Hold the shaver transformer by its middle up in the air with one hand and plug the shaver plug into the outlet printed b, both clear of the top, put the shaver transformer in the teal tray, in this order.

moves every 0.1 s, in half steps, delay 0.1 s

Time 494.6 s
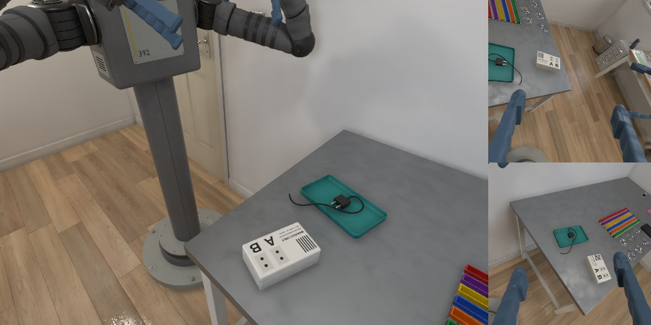C536 R472523390577564492522462410124e369525347 L511516429490561422412457478124e556548498

hold
R503502497 L502504494502498501500
R507508490501500502500 L503508482501494502495e502494507
R517518478 L505518462505488506500e504490507
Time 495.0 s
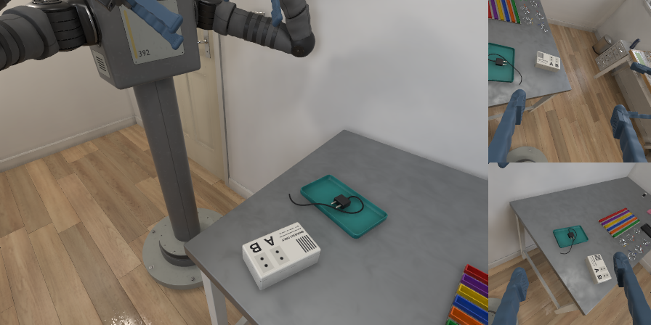C536 R472523390577564492522462410124e369525347 L511516429490562422413457477120e556548498

R527528464503498505500 L510530438508482509495e507484506
R537540450504498507500 L514544415511474512500e505478497
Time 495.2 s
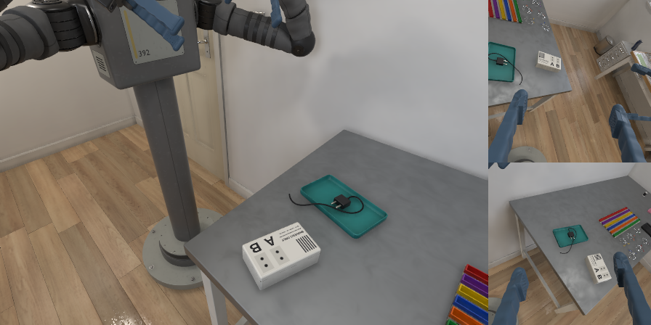C536 R474524388576564492522463410124e370526347 L511518426492563422414456474115e557547498

R545552438505498510500 L518556395513468514495e505472489
R549560433505498512500 L523566384516462517500e503466482
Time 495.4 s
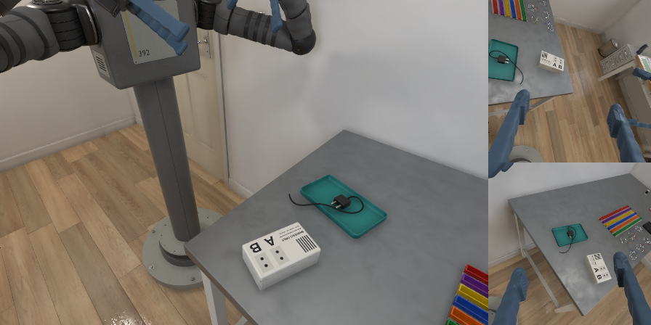C536 R477528384575566494524464410124e370528347 L512521419495565424418455466110e557544498

R549566433505498512500 L528572381515460519495e503460476
R546570436503496511500 L531576384515458519500e500456471
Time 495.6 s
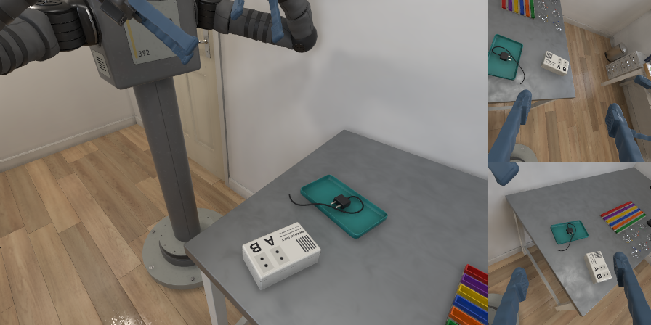C536 R481532379572569495526467409124e371531347 L514526410500568427424453456105e557541496

R540578441505496512500 L536580390515456519495e497456466
R535584445505498512500 L538582397515456519500e496454463
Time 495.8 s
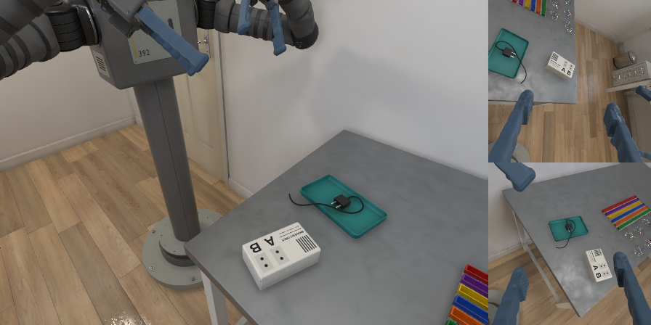C536 R485538374570571497528469409124e372533347 L517532401504572431432451445100e557537493

R528592452505498512497 L542584404517456520495e494454463
R528592454505498512500 L546586413517456520500e492452462
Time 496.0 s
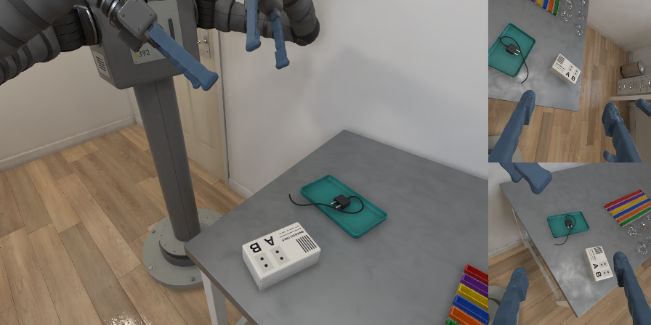C536 R487545370567574499530471409124e373536348 L520539392508576435442451435095e557534490

R528592452505498512500 L550588421517456520494e488466457
R532588447507498512500 L552590428518456518500e484476456
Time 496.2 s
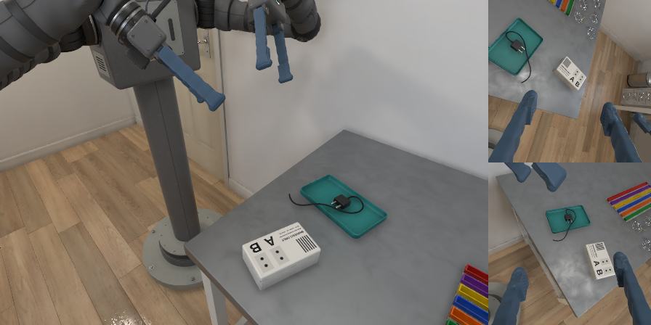C536 R489552366565576500532474409124e374539348 L523546386511579440453451427090e556530487

R536584442506496514497 L556592435518456518495e480490453
R540582441506496514500 L558592444516456517500e480500455
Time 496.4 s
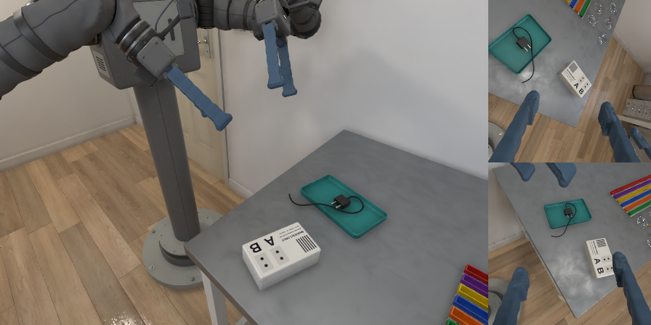C536 R492559362562578502533476409120e376541348 L527553380514583446464453419084e555529483

R543580439504496514500 L560594451517456520495e479500457
R543580439505498512500 L564596460517456520500e478508460
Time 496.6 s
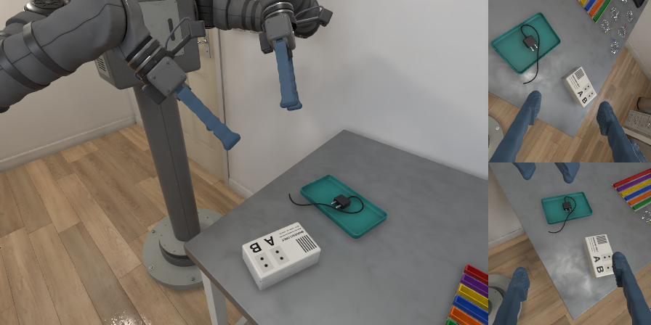C536 R495566357559581505536480409120e380542348 L532560375516586452477456413079e553529479

R541578437505498512500 L568598468517458520495
R541578437505498512500 L572600475518458518500
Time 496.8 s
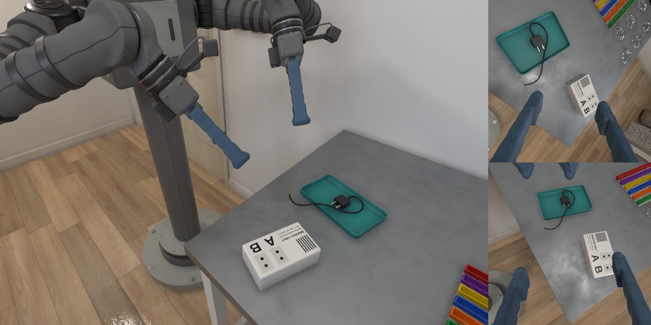C536 R499572352556583507537482409120e384544349 L537568372516589458490459409074e551530476

R543578438505498512500 L573602484518456518495
R543580438505498512500 L576606491518456518500
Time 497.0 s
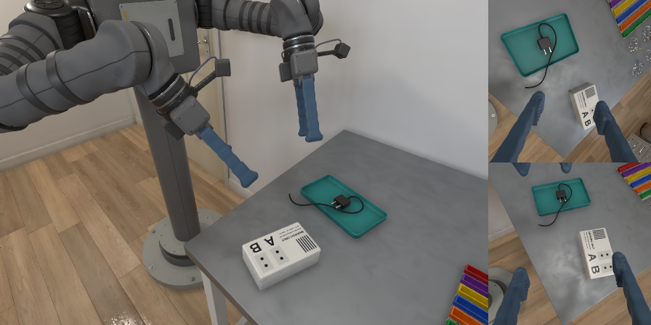C536 R502578347553585509539485409120e389545349 L543575370516592465502464407069e549532473

R543580438504498514497 L580608498518456518495
R543580439504498514500 L583608507518456518500
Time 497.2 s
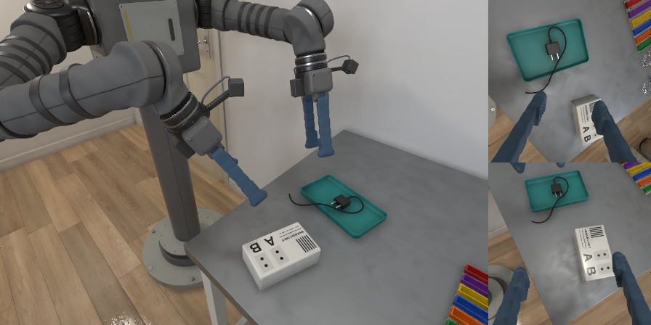C536 R506585342550586511540488409120e394545350 L549584369515595471515469406064e547535470

R541578439502498513500 L585610514516458517496
R538574440503498511500 L582604520516460517500
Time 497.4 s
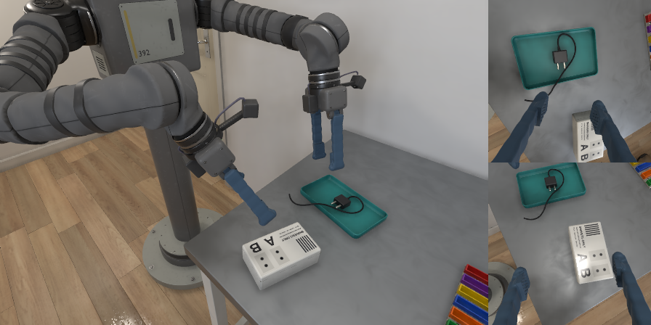C536 R509591338546588513541492409120e401546351 L556592370513597478528475407060e545537467

R536566446504498509500 L577596522515464515500
R529554456502498509500 L563576518511470512500
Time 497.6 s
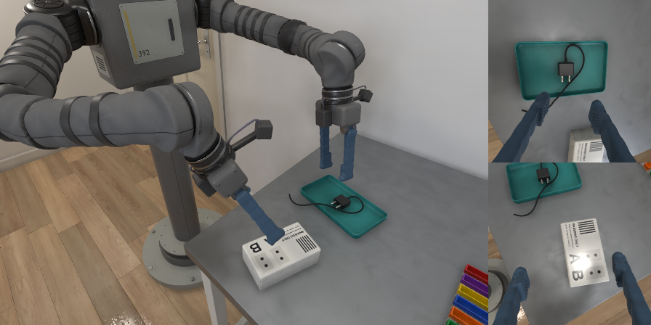C536 R512597333543589514542494409120e408545353 L562601372510598484539481410059e542540464

R522540469 L547558516508478509500
R514526481499500504500 L528536510505486506500
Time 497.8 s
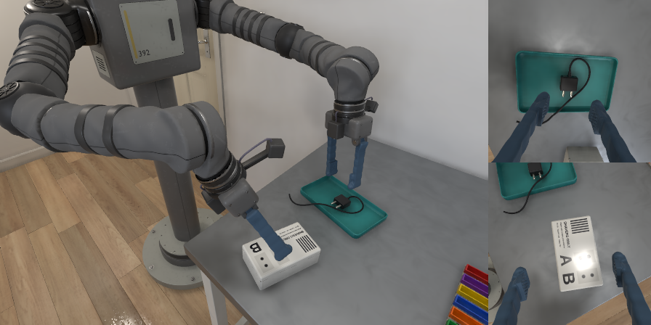C536 R515601329541590516543496410120e413545355 L567607373507599488547486413059e539541461

R508512488 L515518506
hold
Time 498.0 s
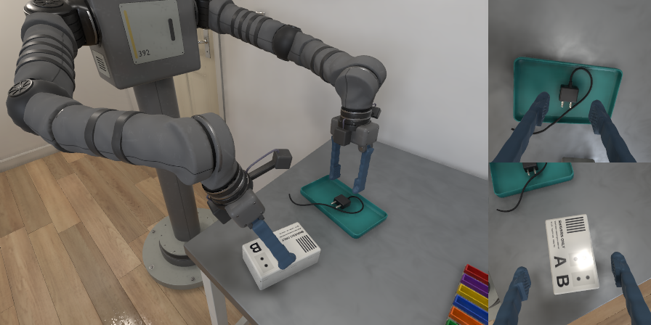C536 R516603328540590516543497410117e416545356 L570610374506599489551488415059e538541460

hold
R500500500
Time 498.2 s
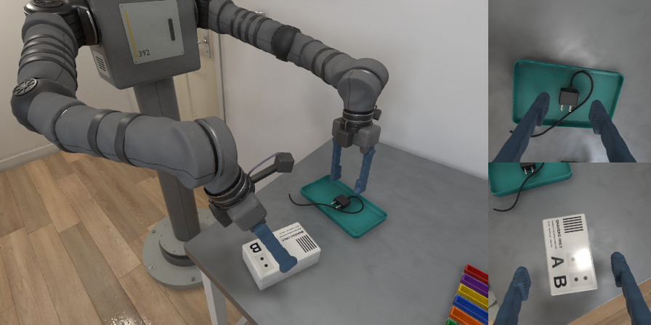C536 R516604327540591515543496410117e416545356 L570610374506599489551488415059e538541460

hold
hold
hold
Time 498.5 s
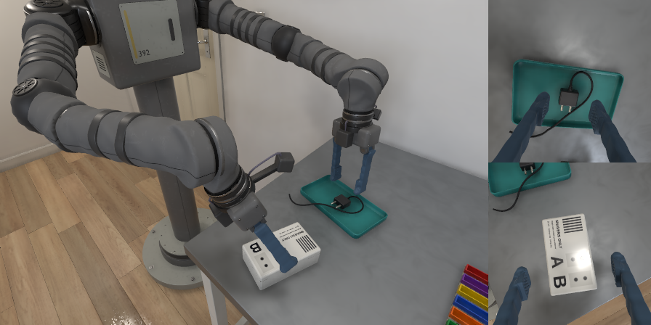C536 R516604327540591515543496410117e416545356 L570610374506599489551488415059e538541460

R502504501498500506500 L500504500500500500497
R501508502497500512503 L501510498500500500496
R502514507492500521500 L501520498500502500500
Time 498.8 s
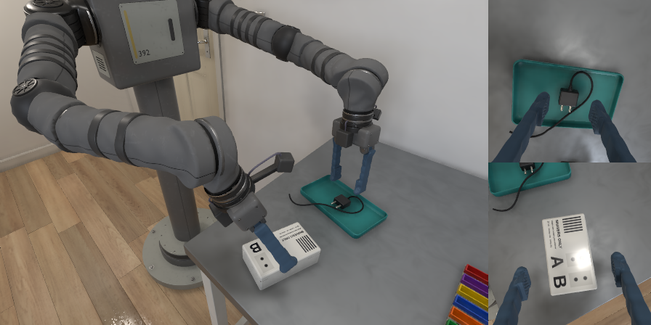C536 R516604328539591515543496410117e417544357 L570610374506599489551488415059e538541460

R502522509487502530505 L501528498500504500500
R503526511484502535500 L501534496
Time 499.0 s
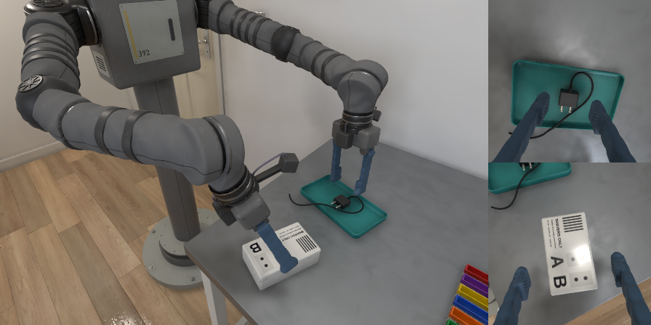C536 R516605328534593513543497410117e421543358 L570612374506599489551488415057e537542459

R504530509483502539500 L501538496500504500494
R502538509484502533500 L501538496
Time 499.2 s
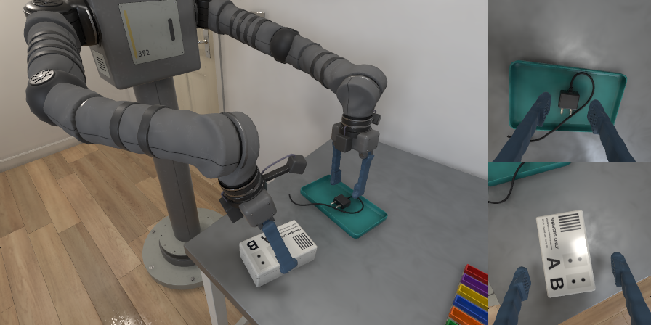C536 R516607329525597509543497410117e427540361 L570615374506599489550488414051e536543458

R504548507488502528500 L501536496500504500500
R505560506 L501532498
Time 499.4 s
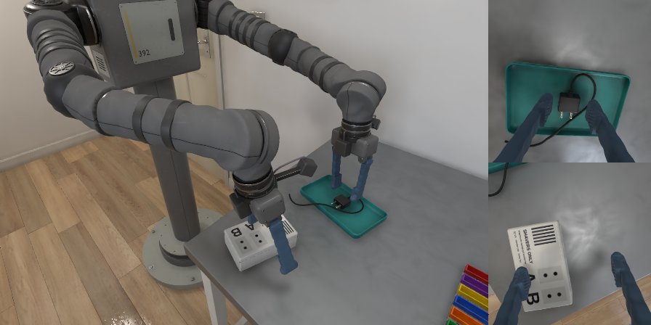C536 R516610330516599505543497410122e433540364 L570618374505599490549488414049e534544457

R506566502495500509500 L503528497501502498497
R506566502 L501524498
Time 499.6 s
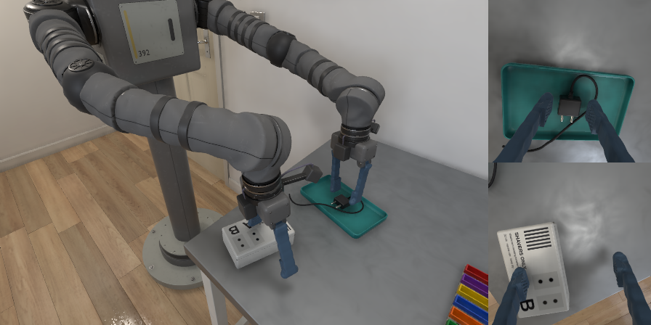C536 R517614330511599503542498409123e438539368 L570620373505599489548488413047e533545456

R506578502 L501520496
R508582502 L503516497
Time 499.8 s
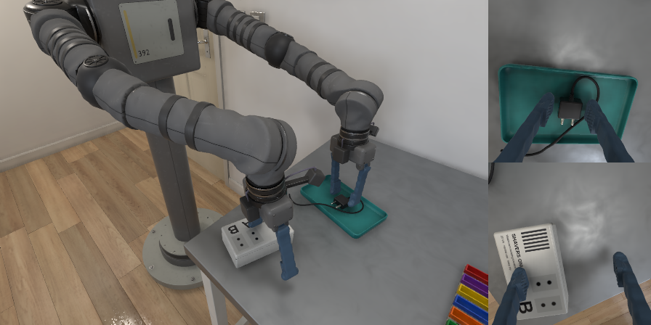C536 R517614330509599505543501410123e443539372 L570622373506599490548488413046e532546455

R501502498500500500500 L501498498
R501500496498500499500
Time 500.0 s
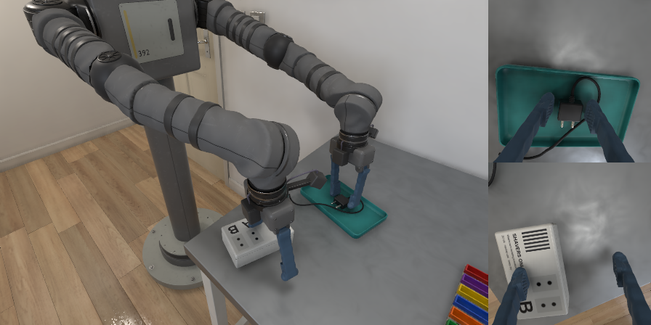C536 R517615330508599508543504410120e446538375 L570623373506599490548488413046e531546454

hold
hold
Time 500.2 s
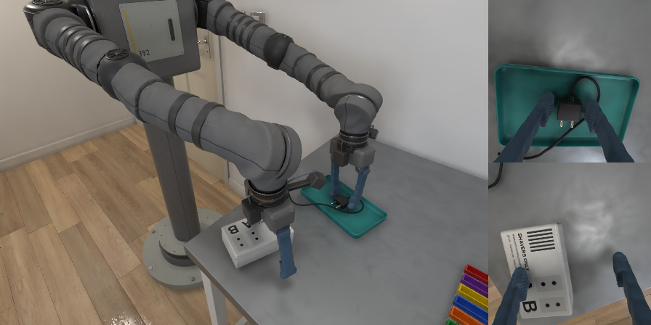C536 R516615332506599510544506410123e445538374 L571622373506599490548488413046e532545455

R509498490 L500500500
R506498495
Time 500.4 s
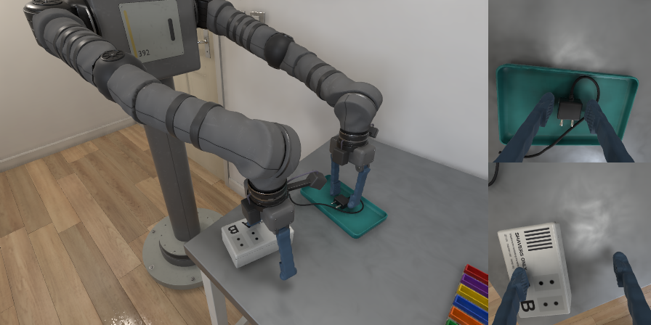C536 R516615330507599508543504410123e444538373 L570622373506599490548488413046e532545455

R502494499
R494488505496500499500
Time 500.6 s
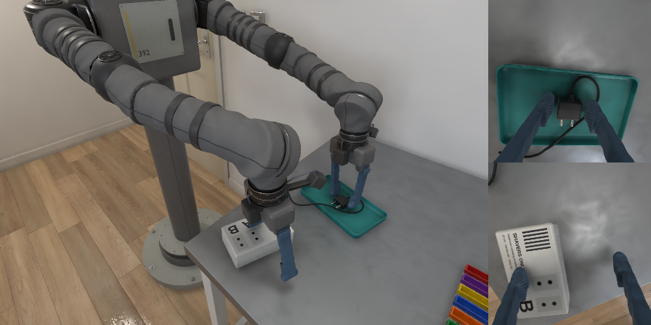C536 R517614330508599507543503410123e443538372 L570622373506599490548488413046e532545455

R483480516496502501500 L500502500
R467478528493502502500
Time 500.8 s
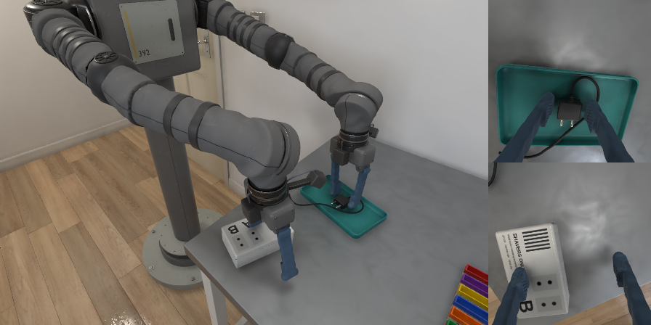C536 R516613331508599506543502410122e439538369 L570622373506599490548488413046e532545455

R455486541493502504500 L501504498
R449500548493500504494
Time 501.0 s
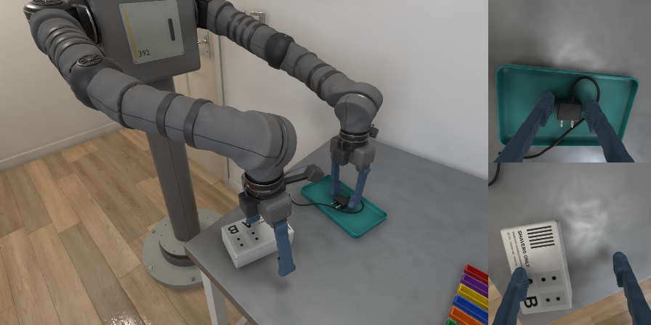C536 R514612332508600504543500410122e431539363 L570622373506599490548488413046e532545455

R456522544494500505500 L500504500
R468540532495500503489 L500504500
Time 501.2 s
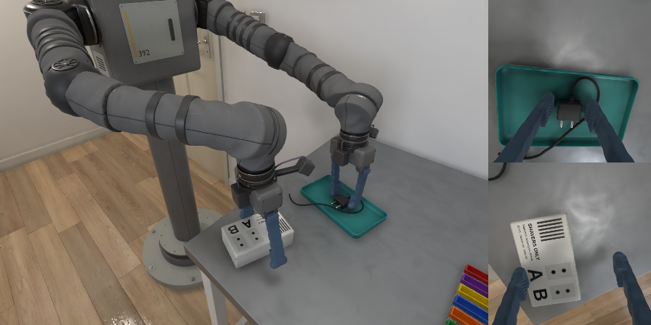C536 R510612336507600501542498409122e425540359 L571623373506599490548488413046e532545455

R484556518 L500506500499500502500
R495560509500500500483
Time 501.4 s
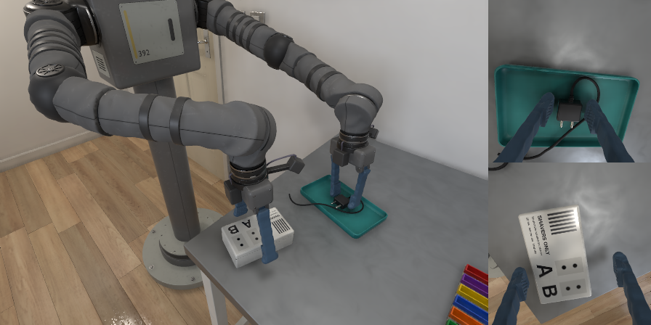C536 R507615339506600499542497409120e423542358 L571623373506599490548488413046e532546455

R499558502 L501504498
R502546501 L501504498
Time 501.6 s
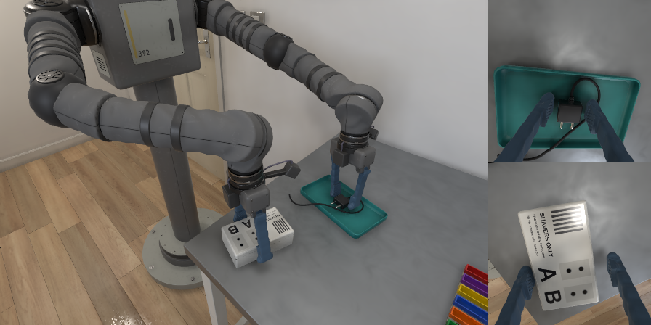C536 R507620339506600499542497409105e423544359 L571623373505599490548488413046e531546454

R502534501
R502522501
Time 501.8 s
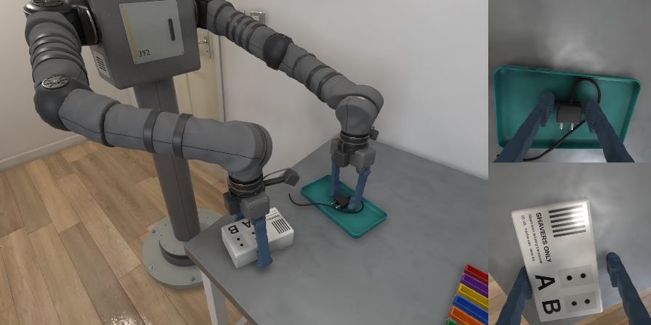C536 R507623339506600500542497409106e423546360 L571624373505599490548488413046e531546454

hold
R502520499498500499460 L502502501500500500460
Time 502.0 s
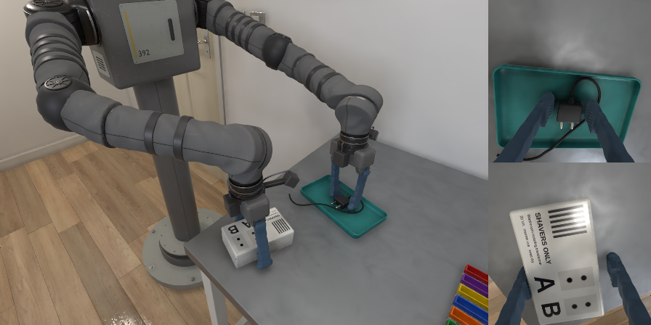C536 R507623339506600501542498409106e424546360 L570624373505599489548488413046e530546453

R502518499496500499460 L502502501500500500460
R502518499496500499460 L502502501500500500460
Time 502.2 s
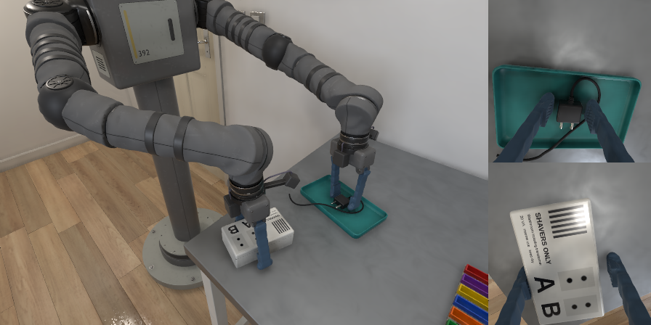C536 R507623339505600502542499409106e424546361 L570623373505599489548488413046e531546454

hold
R501512496496500499460 L501500498500500500460
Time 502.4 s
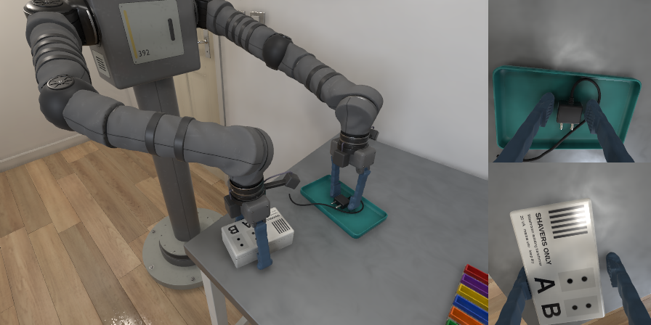C536 R507625340505600502543499410089e424546361 L571624373505599489548488413036e531546454

R502508494496502499490 L499500498500500500490
R502508494496502499490 L501500498500500500490
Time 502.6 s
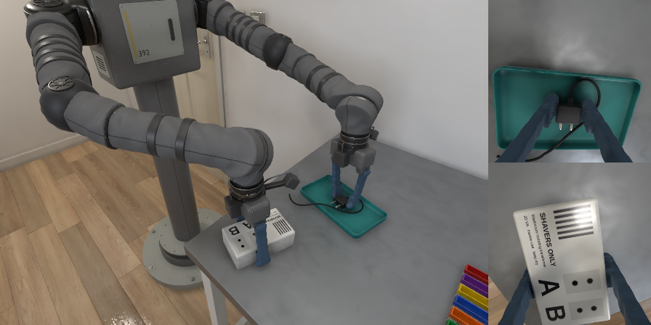C536 R507625340505600502543499410089e424546361 L571624373505599489548488413034e531546454

R502508494496502499490 L500502500500500500490
hold
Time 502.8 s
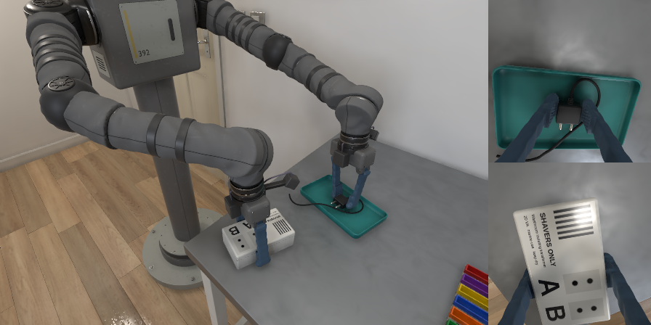C536 R507625340505600502543499410089e424546361 L571624373505599489548488413034e531546454

L500502500
hold
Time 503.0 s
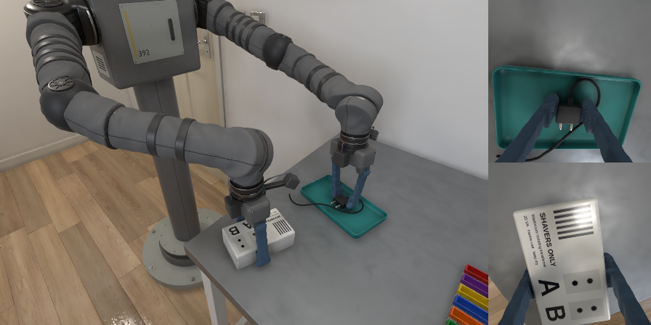C536 R507625340505600501543499410089e424546361 L571624373505599489548488413034e531546454

R500508494
hold
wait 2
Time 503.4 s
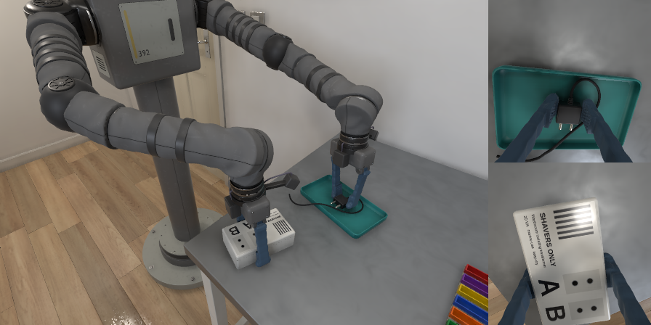C536 R507625340505600501542499409089e424546361 L571624373505599489548488413034e531546454

R500508494496500499510
R500508494496500499509
hold
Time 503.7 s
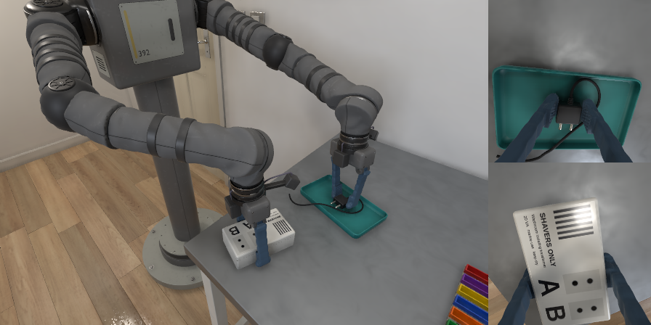C536 R507625340505600501542498409097e424546361 L571624373505599489548488413034e531546454

hold
hold
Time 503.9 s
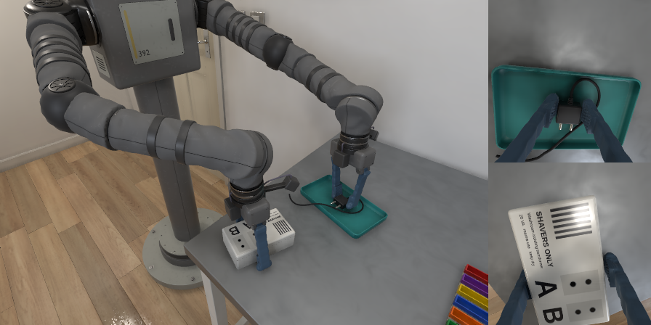C536 R507626339505600500542498409098e424547361 L571624373505599489548488413034e531546454

R498504499499500502500
R496506499
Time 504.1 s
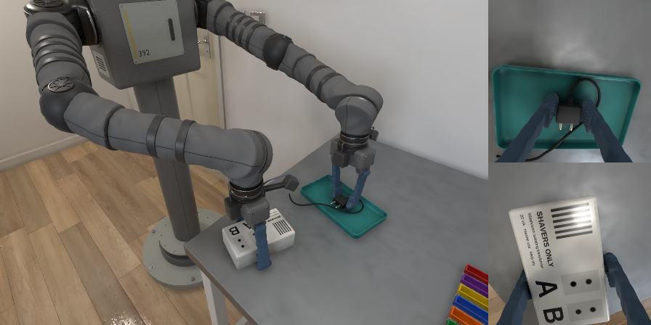C536 R507626339505600500542498409098e424547361 L571624373505599489548488413034e531546454

R496506499499500502460
R496506499500500500460
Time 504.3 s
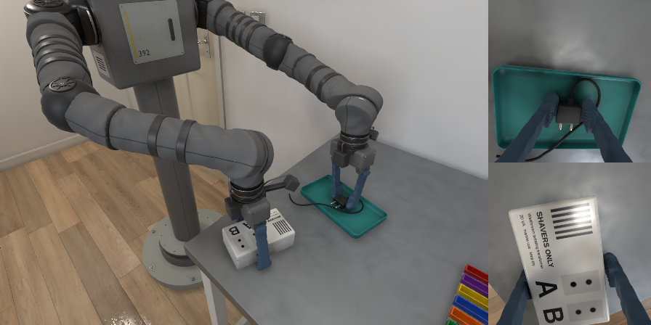C536 R507626340504600501543499409089e425546361 L571624373505599489548488413034e531546454

R499506496498500499490
R499506496498500499490
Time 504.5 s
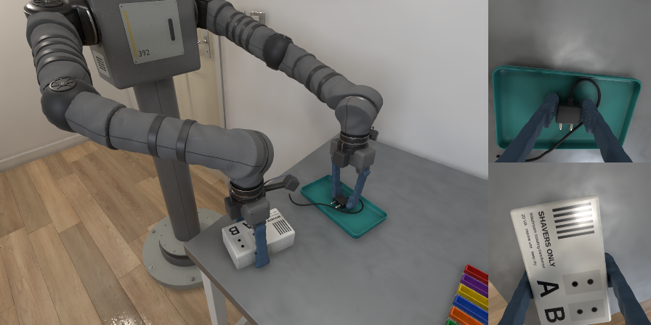C536 R507626340504600501542499409089e425546361 L571624373505599489548488413034e531546454

R499506496498500499490
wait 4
R499498496 L500494500
R499490496 L500484500
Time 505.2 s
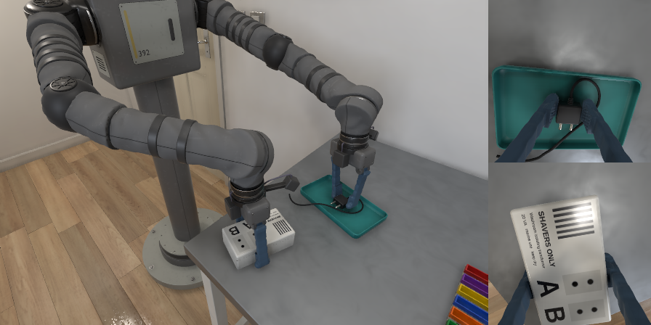C536 R507626340504600501543499410089e425546361 L571624373505599489548488413034e531546454

R499474498500502500500 L498468499500502500500
R499456498500506500500 L492452500500506500500
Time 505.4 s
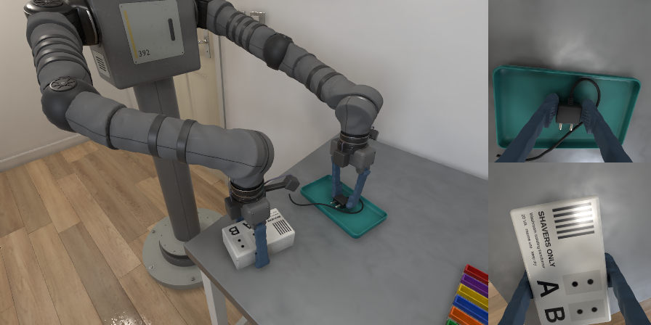C536 R507626340504600501543499409089e424546361 L571623373505599489548488413034e532545455

R499442502502512501500 L480436498500516500500
R499434504504520501500e500476494 L468426497500524500500
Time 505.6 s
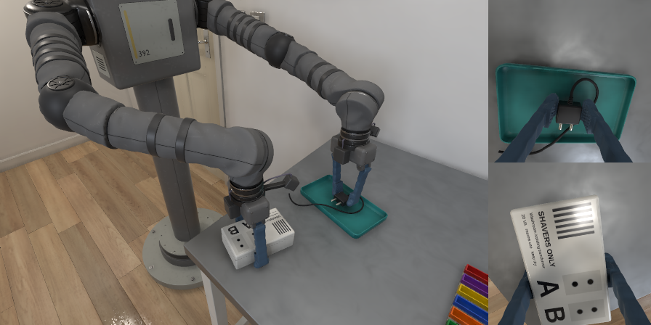C536 R506623339504600500541499409089e424544360 L570619373506599489547488412034e534544457

R498442506507528504500e505480497 L451422496500536500500
R496450505508536507500e512482501 L439424495501542502500
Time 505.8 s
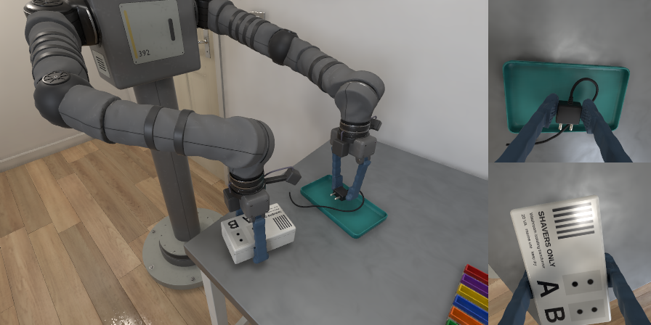C536 R506618340503600501536500407089e424542359 L567613372505599489540487409034e537541459

R496458505510542507500e515480504 L431426495501548502500
R496462505510544509500e513480504 L427428493501552502500
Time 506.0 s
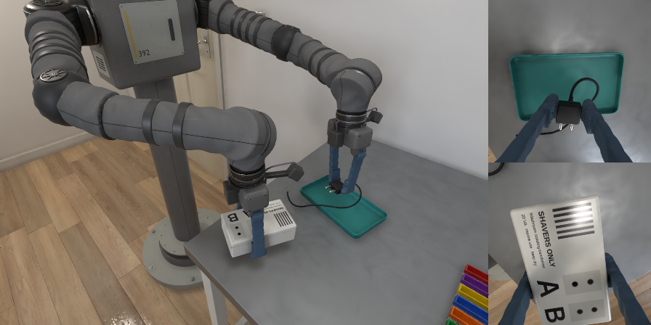C536 R506614340501600503526503404089e425541360 L563607372504599488529487405034e539539461

R494464505510544507500e512482503 L429428494500552500500
R496464505508544507500e510482503 L429428494500554500500
